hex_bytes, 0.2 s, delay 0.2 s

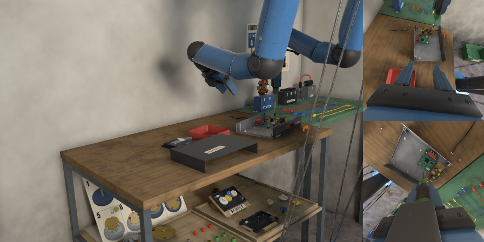R 400 225 1518, 0 100 0, -6 0 100, 30. L 176 221 1377, 55 71 45, 63 0 -78, 50. Base. Camera 427, -1 24 97, 100 4 0

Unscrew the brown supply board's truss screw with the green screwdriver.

7C88388097FD803CA7FF2800800800800800800771800800800
